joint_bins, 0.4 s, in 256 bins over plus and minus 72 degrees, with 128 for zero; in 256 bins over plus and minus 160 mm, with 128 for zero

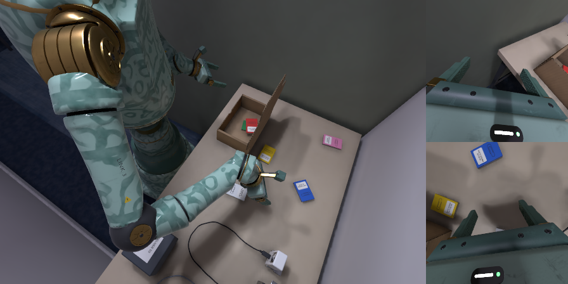R joints 8 52 -34 104 42 -67 -117, 428 -356 65, 48 -6 -87, -7 -100 3, 91. L joints -8 31 -52 114 -28 -78 -73, 336 183 71, 84 15 -53, 18 -98 1, 110. Torso joints 445. Base. Camera 227 -551 765, 5 49 -87, 99 -10 1

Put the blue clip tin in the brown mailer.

153 112 126 95 134 135 107 211 128 128 128 128 128 128 128 255 128 128 128 128
